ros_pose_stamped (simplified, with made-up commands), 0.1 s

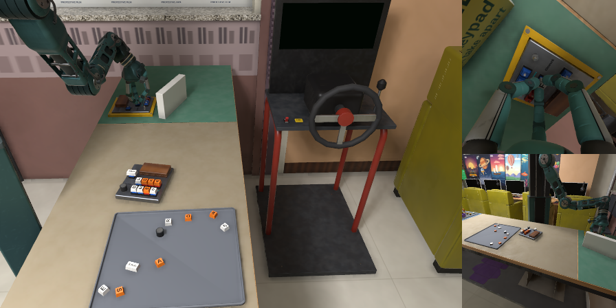R 434 296 845, 0 1 -100, -81 58 0, 9, tips 0 -8 152, 14 8 153, -13 8 152. Base. Camera -61 -949 1495, 50 64 -58, 79 -62 1
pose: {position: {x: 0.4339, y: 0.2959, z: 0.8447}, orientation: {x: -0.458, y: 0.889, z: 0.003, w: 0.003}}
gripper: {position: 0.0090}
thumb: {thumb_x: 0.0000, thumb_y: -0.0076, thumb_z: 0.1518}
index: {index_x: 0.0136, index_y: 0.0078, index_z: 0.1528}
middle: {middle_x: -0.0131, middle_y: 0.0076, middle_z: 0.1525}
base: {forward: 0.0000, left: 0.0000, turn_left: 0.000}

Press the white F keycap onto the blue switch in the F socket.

pose: {position: {x: 0.4338, y: 0.2959, z: 0.8436}, orientation: {x: -0.458, y: 0.889, z: 0.002, w: 0.002}}
gripper: {position: 0.0087}
thumb: {thumb_x: 0.0000, thumb_y: -0.0086, thumb_z: 0.1518}
index: {index_x: 0.0146, index_y: 0.0078, index_z: 0.1528}
middle: {middle_x: -0.0141, middle_y: 0.0076, middle_z: 0.1525}
base: {forward: -0.0001, left: 0.0001, turn_left: 0.000}
